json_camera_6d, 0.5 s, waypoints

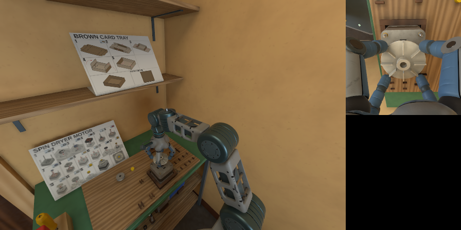R -69 237 692, 0 87 50, 5 -50 87, 82, tips 0 -50 157, 50 0 157, 0 50 157, -50 0 157. Base. Camera 727, 0 -87 -50
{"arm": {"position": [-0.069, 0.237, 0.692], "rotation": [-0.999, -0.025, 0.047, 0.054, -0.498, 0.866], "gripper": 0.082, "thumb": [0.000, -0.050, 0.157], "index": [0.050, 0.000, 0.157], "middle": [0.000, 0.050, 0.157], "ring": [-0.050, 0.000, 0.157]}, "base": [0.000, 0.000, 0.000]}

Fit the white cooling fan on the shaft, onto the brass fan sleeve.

{"arm": {"position": [-0.069, 0.248, 0.699], "rotation": [-0.999, -0.025, 0.046, 0.053, -0.498, 0.866], "gripper": 0.067, "thumb": [0.000, -0.045, 0.157], "index": [0.043, 0.000, 0.156], "middle": [0.000, 0.042, 0.156], "ring": [-0.043, 0.000, 0.156]}, "base": [0.000, 0.000, 0.000]}
